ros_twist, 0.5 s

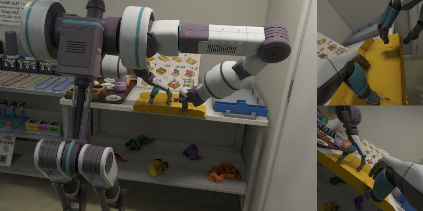R 471 -375 859, 49 11 -86, 85 18 50, 50, tips 21 25 153, 29 96 154, 6 96 155. L 570 -236 821, 2 0 -100, -61 79 -2, 104, tips 21 3 153, 30 -120 155, 6 -123 155. Base. Camera -1121 -403 1452, 93 10 -35, 13 -99 6

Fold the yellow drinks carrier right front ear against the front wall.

right_twist: {linear: {x: 0.051, y: -0.116, z: -0.002}, angular: {x: 0.00, y: 0.01, z: -0.09}}
right_gripper: {position: 0.055}
right_thumb: {thumb_x: 0.000, thumb_y: -0.007, thumb_z: 0.001}
right_index: {index_x: 0.000, index_y: 0.000, index_z: 0.000}
right_middle: {middle_x: 0.000, middle_y: 0.000, middle_z: 0.000}
left_twist: {linear: {x: 0.000, y: 0.000, z: 0.000}, angular: {x: 0.00, y: 0.00, z: 0.00}}
left_gripper: {position: 0.101}
left_thumb: {thumb_x: 0.000, thumb_y: 0.000, thumb_z: 0.000}
left_index: {index_x: 0.000, index_y: 0.000, index_z: 0.000}
left_middle: {middle_x: 0.001, middle_y: 0.004, middle_z: 0.000}
cmd_vel: {linear: {x: 0.000, y: 0.000}, angular: {z: 0.000}}
